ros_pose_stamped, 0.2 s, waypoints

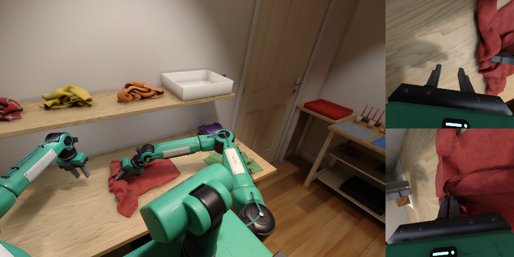R 650 45 29, 28 67 -69, -4 -71 -71, 3. L 704 192 77, -2 -20 -98, -57 -80 18, 40. Base. Camera -118 170 757, 70 -51 -51, -56 -83 7
right_pose: {position: {x: 0.6502, y: 0.0454, z: 0.0287}, orientation: {x: -0.916, y: 0.074, z: -0.122, w: 0.375}}
right_gripper: {position: 0.0035}
left_pose: {position: {x: 0.7041, y: 0.1923, z: 0.0773}, orientation: {x: 0.948, y: -0.300, z: 0.023, w: 0.100}}
left_gripper: {position: 0.0398}
base: {forward: 0.0000, left: 0.0000, turn_left: 0.000}

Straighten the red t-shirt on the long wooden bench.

right_pose: {position: {x: 0.6500, y: 0.0435, z: 0.0308}, orientation: {x: -0.917, y: 0.074, z: -0.121, w: 0.372}}
right_gripper: {position: 0.0245}
left_pose: {position: {x: 0.7042, y: 0.1924, z: 0.0773}, orientation: {x: 0.948, y: -0.300, z: 0.023, w: 0.100}}
base: {forward: 0.0000, left: 0.0002, turn_left: 0.000}
